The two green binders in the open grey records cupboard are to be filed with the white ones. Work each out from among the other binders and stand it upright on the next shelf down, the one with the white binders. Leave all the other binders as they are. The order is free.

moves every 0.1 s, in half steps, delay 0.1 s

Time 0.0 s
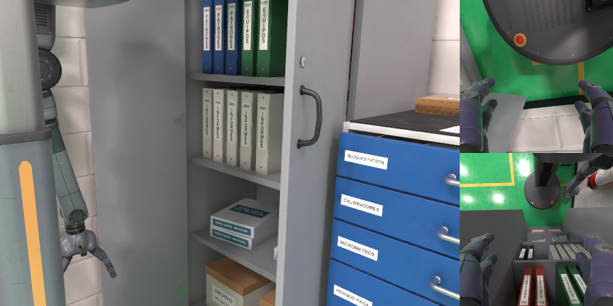C513 R493421509500600500432500574151t522413676i522587676m478587676r478413676e501348403 L383677547507600506414509450151t522587676i522413676m478413676r478587676e374507519

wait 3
Le507500497
L501498502501498497500t500496500i500504500m500504500r500496500
L509486505506494490500t500488500i500512500m500512500r500488500
L514472511510488480500
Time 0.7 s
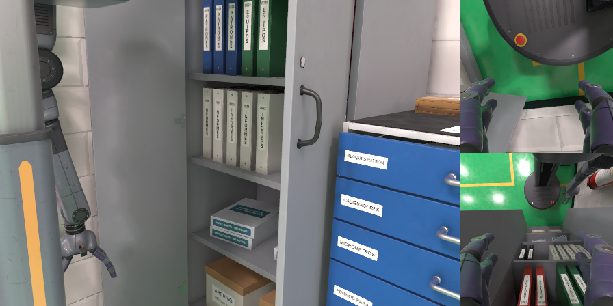C513 R494421509500600500432500574151t522413676i522587676m478587676r478413676e501348403 L383677548509599507415511449150t522585676i522415676m478415676r478585676e372507517

L524456517509480464500t500491500i500511500m500511500r500489500
L534446519509476454500t500494500i500511500m500511500r500489500
L540442509503474447500t500495500i500511500m500511500r500489500
L541442507496476446500t500495500i500511500m500511500r500489500
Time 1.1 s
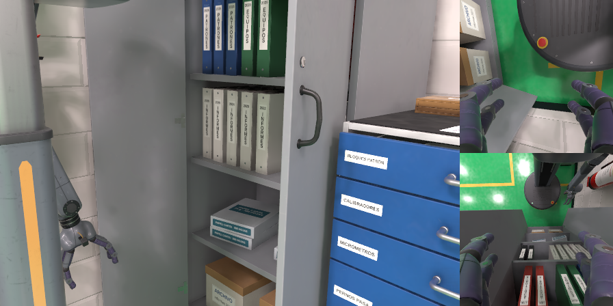C513 R493421509500600500432500574151t522413676i522587676m478587676r478413676e501348403 L390667552533593517430536438122t522572676i522431676m478431676r478569676e351501515

L542438504492476446500t500493500i500511500m500511500r500489500
L546434502488476444500t500492500i500511500m500511500r500489500e459482562
L552428497485478443500t500491500i500511500m500511500r500489500e478488551
L556424497485476443500t500491500i500511500m500511500r500489500e492494530
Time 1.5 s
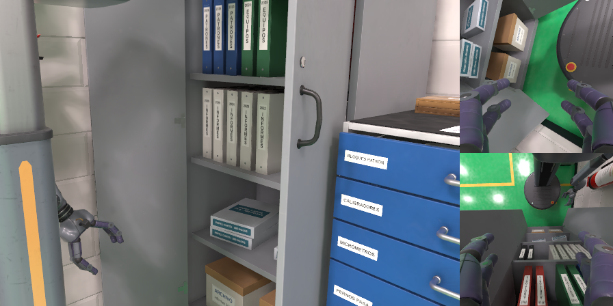C513 R494422509500600500432500574151t522413676i522587676m478587676r478413676e501348403 L400655553560578520457552426103t522565676i522442676m478442676r478558676e343498524

L564424489489474445500t500491500i500512500m500512500r500488500
L567422487493474448500t500491500i500505500m500505500r500495500
L570420479495472453500t500491500i500505500m500505500r500495500
L570422479500470458500t500490500
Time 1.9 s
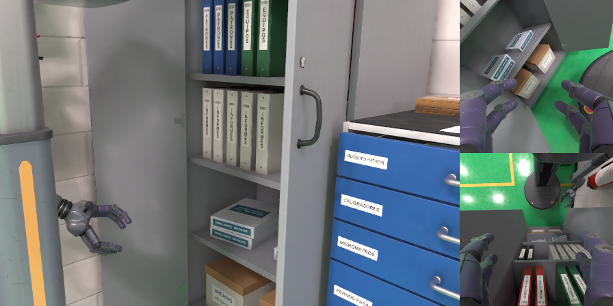C513 R493421509500600500432500574151t522413676i522587676m478587676r478413676e501348403 L414637551581552528493555417079t522553676i522455676m478455676r478545676e341497526

L573420476505466464500t500497500i500509499m500509499r500491499
L573420476510464471500t500499500i500501500m500501500r500499500
L573418476511462477500t500496499i500504499m500504499r500496499
L571418481512460483500t500496500i500497500m500497500r500503500
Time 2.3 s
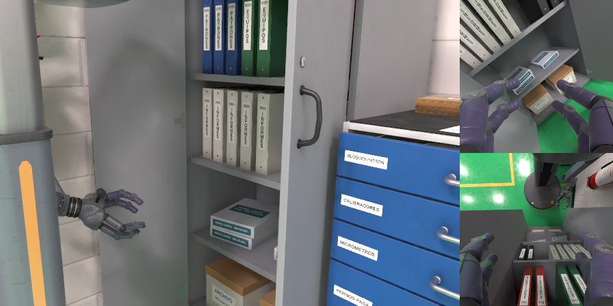C513 R493421509500600500432500574151t522413676i522587676m478587676r478413676e501348403 L429620547582530549528554420067t522546676i522460676m478460676r478540676e342497514

L568416485510458488500t500497500
L568414489507460492500e519492438
L564410500503464492500e504494471
L562410508498468492500e498494483
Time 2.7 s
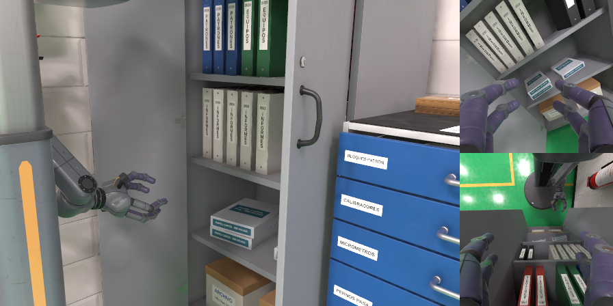C513 R494421509500600500432500574151t522413676i522587676m478587676r478413676e501348403 L444601544566519573554555437065t522543676i522458676m478458676r478542676e346495497

L556410515493476490500e496486473
L553408523490482489500e494480465
L550408529489490486500e488480470
L547406533488494484500e480486492
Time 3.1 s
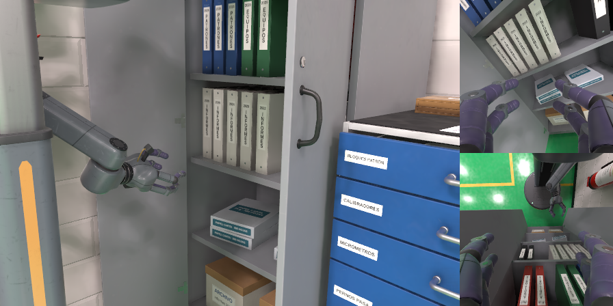C513 R493421509500600500432500574151t522413676i522587676m478587676r478413676e501348403 L456581548552519583569548446066t522543676i522458676m478458676r478542676e345492491

L545408538487498482500e477488502
L544410541486504480500
L543410543488506479500
L542410542490508480500
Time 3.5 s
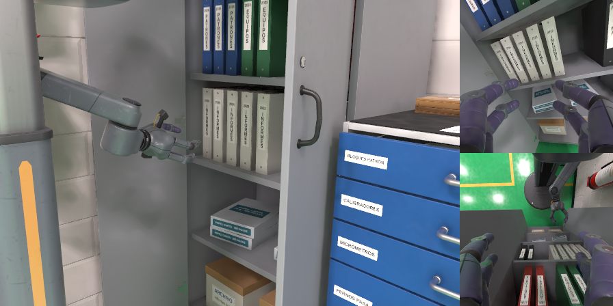C513 R494421509500600500432500574151t522413676i522587676m478587676r478413676e501348403 L466561556553521582575533443066t522543676i522458676m478458676r478542676e340489489

L543410539493508481500
L545410538493510481500
L547412537495510480500e502504508
L547412537497510479500e507510510
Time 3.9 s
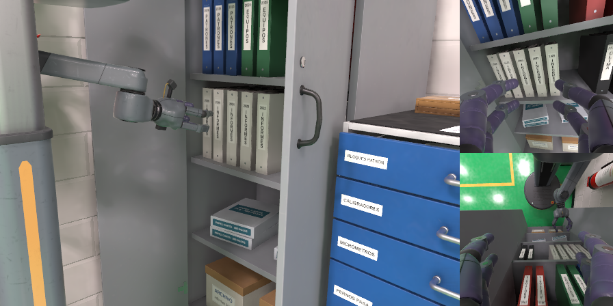C513 R493421509500600500432500574151t522413676i522587676m478587676r478413676e501348403 L476541564561518577575518437066t522543676i522458676m478458676r478542676e339487488

L549412536498510481500e513512509
L550410534500510482500e519516511
L552410530503510483500e523520515
L553412527504508485500e527526523
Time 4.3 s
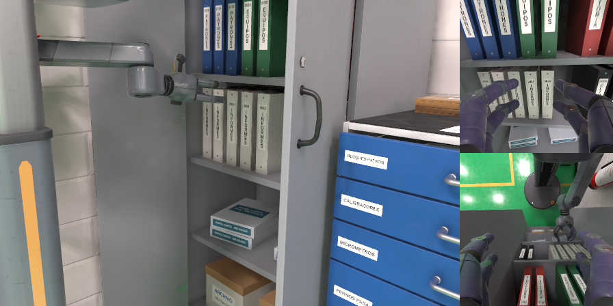C513 R493421509500600500432500574151t522413676i522587676m478587676r478413676e501348403 L487521572568511573573506432066t522543676i522458676m478458676r478542676e342490490

L554412525506508484500e530530530
L554412525508506485500e534532534
L553418521509506487500e539530534
L549424518510504488500
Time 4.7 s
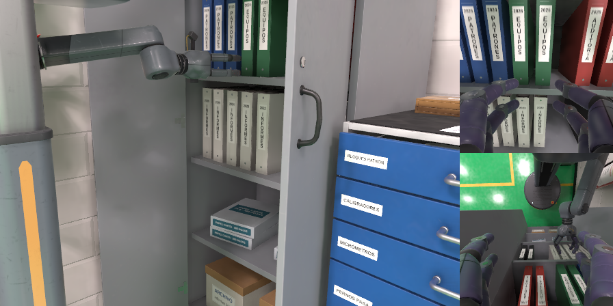C513 R493421509500600500432500574151t522413676i522587676m478587676r478413676e501348403 L499502577572500569569501428066t522543676i522458676m478458676r478542676e349496496

L539440512508502489500
L529456508505502493500
L515476504505502496500
hold
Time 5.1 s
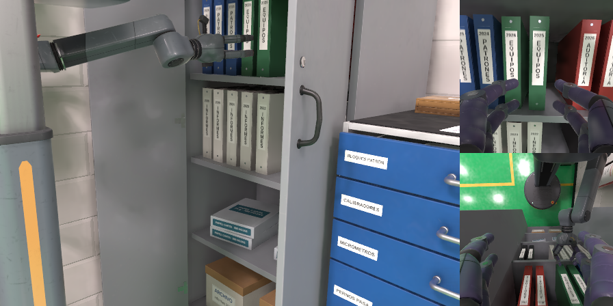C513 R494421509500600500432500574151t522413676i522587676m478587676r478413676e501348403 L508488580573491568568500427066t522543676i522458676m478458676r478542676e357501501

hold
hold
hold
L512498510
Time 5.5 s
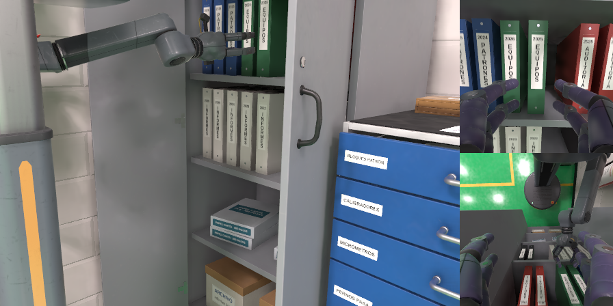C513 R493421509500600500432500574151t522413676i522587676m478587676r478413676e501348403 L509487580573489567568500426066t522543676i522458676m478458676r478542676e358501501

L525498519
L538496533
L550494543
L554494547
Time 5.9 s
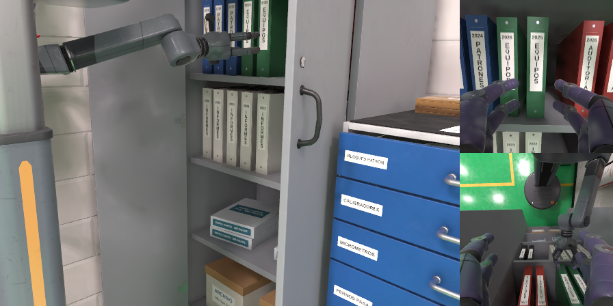C513 R493421509500600500432500574151t522413676i522587676m478587676r478413676e501348403 L514486584573489567568500427066t522543676i522458676m478458676r478542676e363504506

L550498544
L540498536e541508543
L531498527e531506532
L524498517e525504524
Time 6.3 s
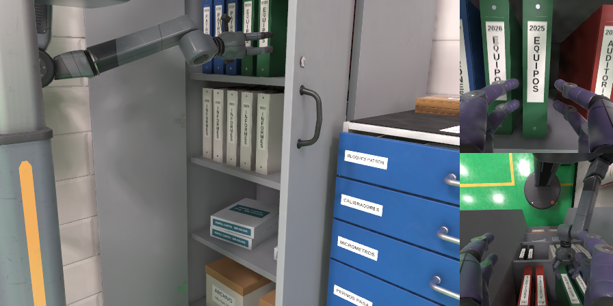C513 R494421509500600500432500574151t522413676i522587676m478587676r478413676e501348403 L525486594573489568568500427066t522543676i522458676m478458676r478542676e374507517

L519500511t500496500i500504500m500504500r500496500e517502516
L512500506t500495500i500505500m500505500r500495500e509500509
Lt500495500i500505500m500505500r500495500e503500505
Lt500495500i500499500m500499500r500495500
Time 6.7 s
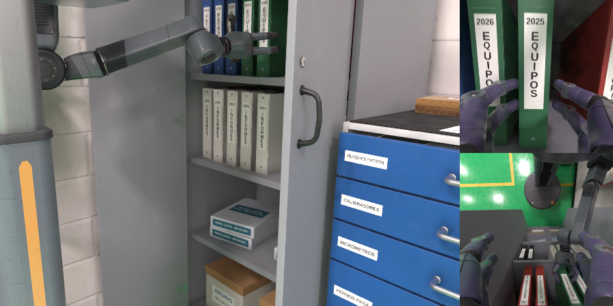C513 R493421509500600500432500574151t522413676i522587676m478587676r478413676e501348403 L529485597573489568568500427061t522540676i522459676m478459676r478540676e378507520

L502500499t500494500r500495500
Lt500494500r500495500
Lt500494500r500495500
Lt500494500r500495500
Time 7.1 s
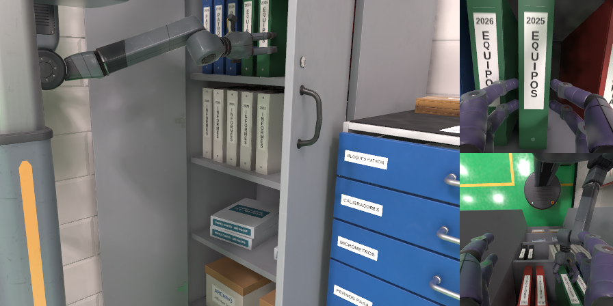C513 R493421509500600500432500574151t522413676i522587676m478587676r478413676e501348403 L529485597573489567568500426055t522533676i522458676m478458676r478534676e378507521

Lt500500499r500495500
Lt500501499r500495500
Lt500493498i500508499m500508499r500493498
Lt500482495i500522495m500522495r500479493
L497500499t500474491i500535490m500535490r500467486
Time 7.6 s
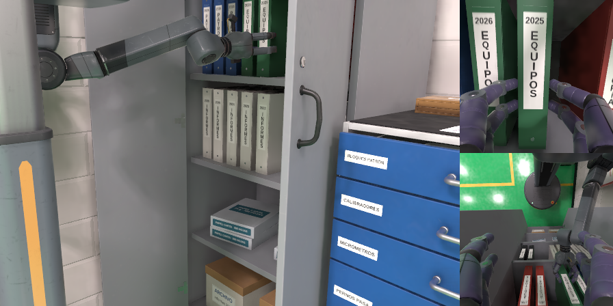C513 R494421509500600500432500574151t522413676i522587676m478587676r478413676e501348403 L529485597573489567568500426051t522529676i522459676m478459676r478529676e378507521

L489500492t500473490i500538488m500538488r500464485
L478500482
L464500466
L454500456e456492455
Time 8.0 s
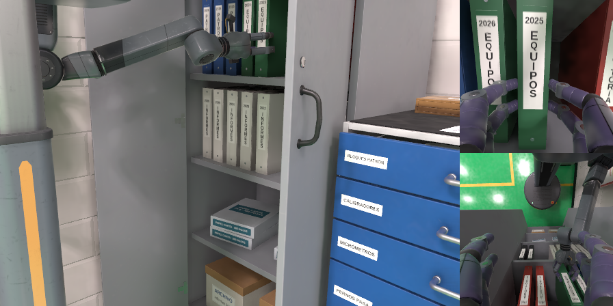C513 R494422509500600500432500574151t522413676i522587676m478587676r478413676e501348403 L527485595573489567568500426049t522528675i522460675m478460675r478528675e376507519

L442498446e447486441
L437498439e439480434
L440498440e444476434
L449498449e451474439
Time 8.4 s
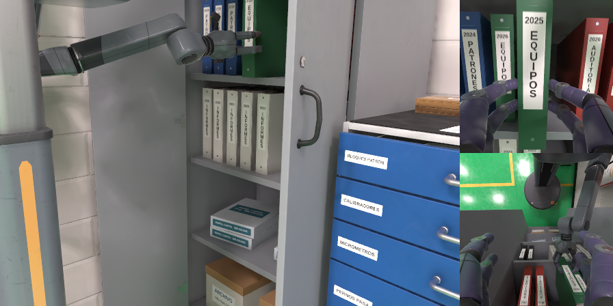C513 R494421509500600500432500574151t522413676i522587676m478587676r478413676e501348403 L515485584574489567567500426049t522528675i522460675m478460675r478528675e365505509

L460498464e462478454
L473498476t500480493i500529492m500529492r500473490e475482468
L487498486t500493498i500510498m500510498r500491497e487490482
L493498495t500501500i500499500m500499500r500501500e497496493
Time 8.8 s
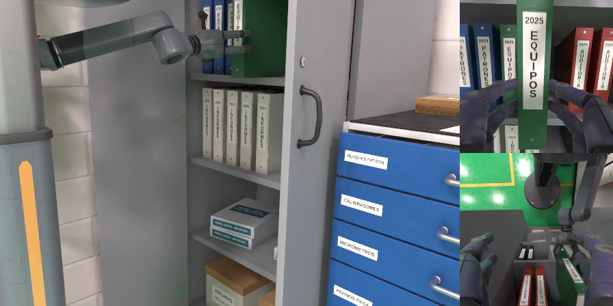C513 R494421509500600500432500574151t522413676i522587676m478587676r478413676e501348403 L507485577573489567567500426050t522528676i522460675m478459675r478528675e356500499

L494498501t500502500i500498500m500498500r500502500e496498500
L491498504t500503500i500497500m500497500r500503500e495498503
L492498506t500503500i500496500m500496500r500503500e495500503
Lt500513500i500492500m500492500r500513500e498500501
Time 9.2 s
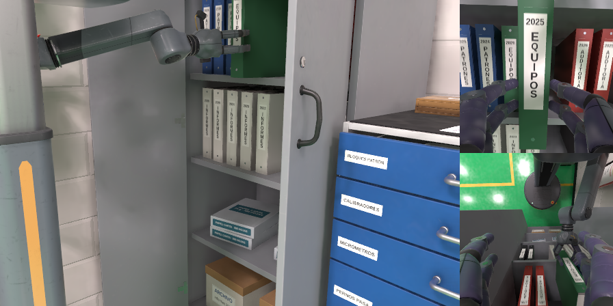C513 R494421509500600500432500574151t522413676i522587676m478587676r478413676e501348403 L506485577573489567568500426057t522533676i522457676m478457675r478533676e355499499

Lt500514500i500496501m500496501r500514500
Lt500510500i500500501m500500501r500511500
L500502500t500502500i500504500m500504500r500503500
Lt500498500i500504500m500505500r500499500
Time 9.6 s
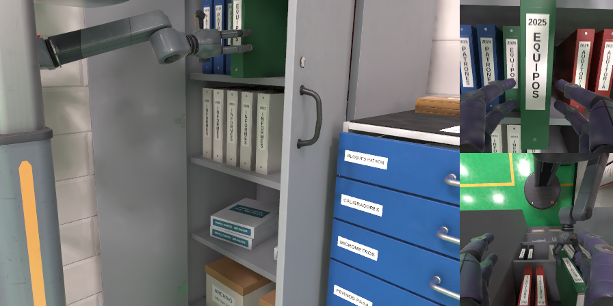C513 R493421509500600500432500574151t522413676i522587676m478587676r478413676e501348403 L506485577573489567568500426074t522546676i522453676m478453676r478546676e354499499

L505500506
L517500516
L531502532i500501500r500499500
L544502545502502499500
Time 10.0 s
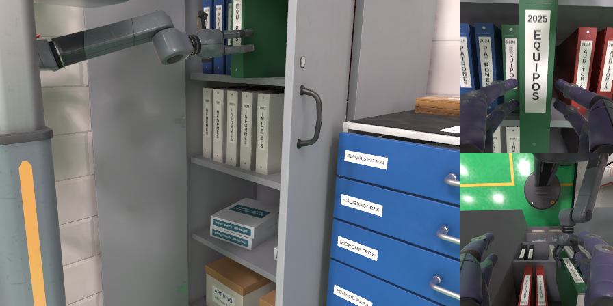C513 R493421509500600500432500574151t522413676i522587676m478587676r478413676e501348403 L508485580573489567568500426069t522544676i522456676m478456676r478544676e356500501

L550500549
L550500547502502499500
L542500540e543514537
L530500530e533510526
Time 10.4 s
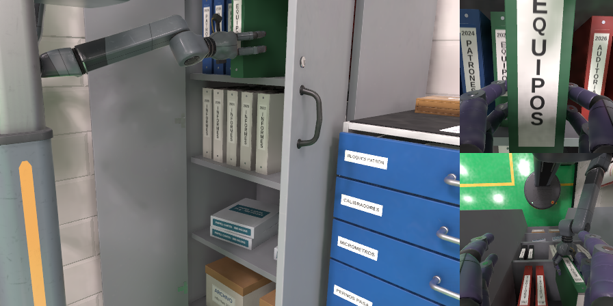C513 R494422509500600500432500574151t522413676i522587676m478587676r478413676e501348403 L519485590574487567567500426069t522544676i522456676m478457676r478544676e366505512

L518500518e519506520
Le505502511
L501500502500500500500e500500504
Le497500504
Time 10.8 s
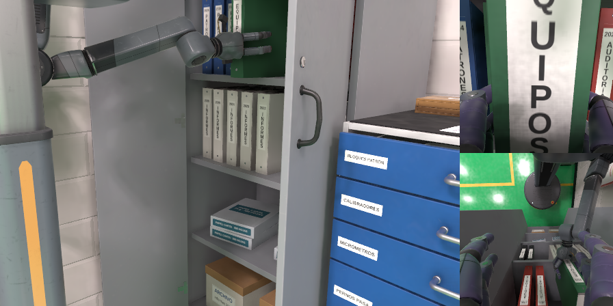C513 R494421509500600500432500574151t522413676i522587676m478587676r478413676e501348403 L522485593574487566567500426069t522544676i522456676m478457676r478544676e372507515

Lt500495500i500505500m500505500
hold
Lt500495500i500505500m500505500
Lt500495500i500505500m500505500
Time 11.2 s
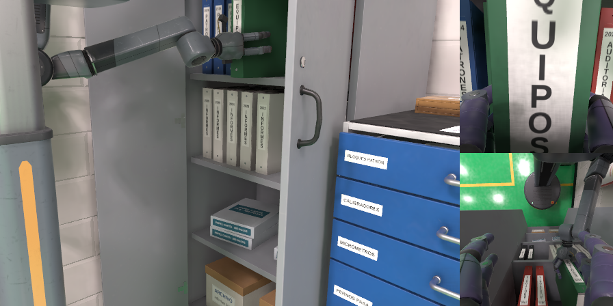C513 R494421509500600500432500574151t522413676i522587676m478587676r478413676e501348403 L522485593574487566567500426060t522539676i522460676m478461676r478544676e371506516

Lt500495500i500506500m500506500
Lt500495500i500506500m500506500
Lt500500499i500506500m500501500
Lt500490498i500513497m500513497r500486498
L500500500t500480494i500526491m500527491r500472493
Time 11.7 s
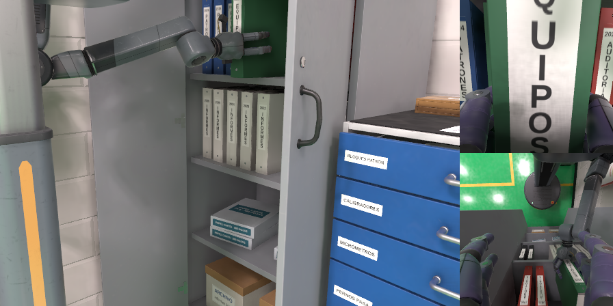C513 R493421509500600500432500574151t522413676i522587676m478587676r478413676e501348403 L522485594574487567567500426053t522537676i522465677m478464677r478544676e371506516

Lt500472491i500537486m500537486r500464490
Lt500472491i500536486r500472492e495500509
Lm500536486e490500525
Le486500536
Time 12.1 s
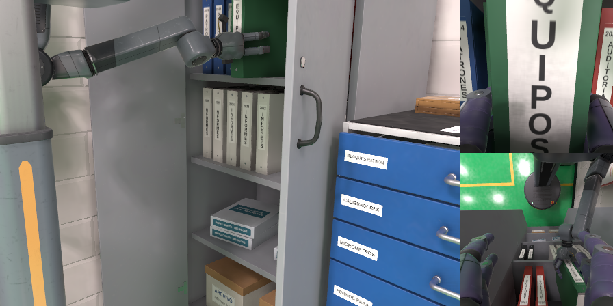C513 R494421509500600500432500574151t522413676i522587676m478587676r478413676e501348403 L522485594573487567567500426049t522535676i522466676m478466676r478535675e371507516

Le486500540
L496496497501502497500e488500530
L493488495503502496500e489500510
L488480488503500496500e490498494
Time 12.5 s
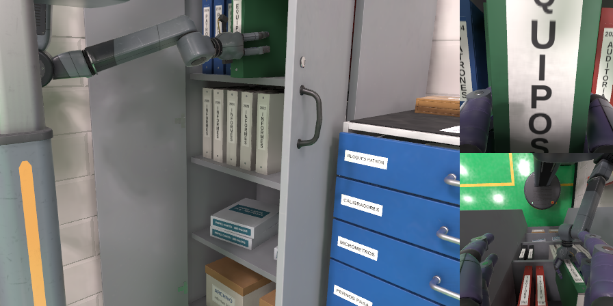C513 R494422509500600500432500574151t522413676i522587676m478587676r478413676e501348403 L522485594574487566567500426049t522535676i522466676m478466676r478535675e369507523

L483472479505500496500
L477470467505500493500
L467476450
L459482433503498496500
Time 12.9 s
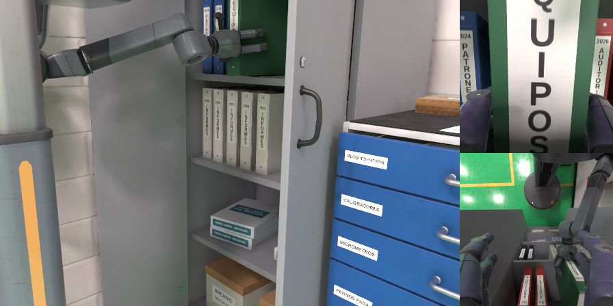C513 R494422509500600500432500574151t522413676i522587676m478587676r478413676e501348403 L519483590574485566567500426049t522535676i522466676m478467675r478535674e365506520

L451484422
L446488417503496496500e448472425
L440490418503494496500e446466431
L437492421503492496500
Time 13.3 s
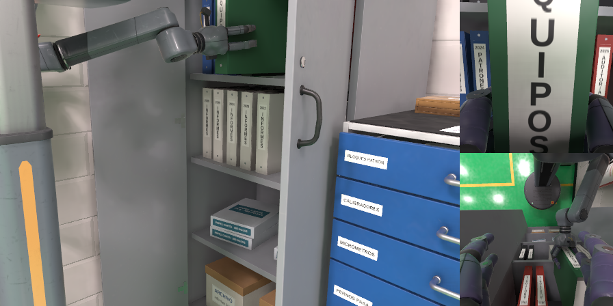C513 R494422509500600500432500574151t522413676i522587676m478587676r478413676e501348403 L507482571572485567568500427049t522535676i522467676m478467675r478535674e351499503

L437496421505490496500
L444512430
L459542444503496496500
L479572461503498496500
